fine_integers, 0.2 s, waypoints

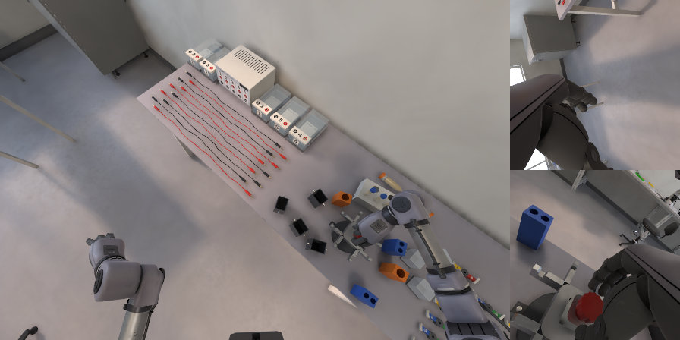R 246 -402 141, 0 0 -100, -65 76 0, 48, tips 15 15 124, 23 78 126, 5 78 125, -11 40 66, -27 38 60. L 189 449 262, -34 69 -63, -94 -21 27, 96, tips 15 12 123, 26 -105 124, 5 -106 125, -16 -106 122, -40 -102 103. Base. Camera 216 -2 916, 36 -1 -93, -3 -100 0
24588,-40234,14064,-10773,29463,43,4816,1500,1483,12431,2328,7794,12570,500,7804,12510,-1125,3955,6612,-2707,3776,5955,18859,44878,26172,-19160,17394,11388,9600,1503,1201,12308,2592,-10545,12443,500,-10622,12529,-1612,-10635,12168,-3973,-10203,10318,0,0,0

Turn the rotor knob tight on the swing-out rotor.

24586,-40338,14064,-10752,29471,3,4813,1500,1583,12431,2302,7790,12580,500,7786,12500,-1138,3955,6637,-2711,3779,5997,18891,44863,26192,-19163,17394,11383,9600,1500,1198,12308,2592,-10543,12443,500,-10620,12530,-1612,-10635,12168,-3973,-10203,10318,4,-14,0
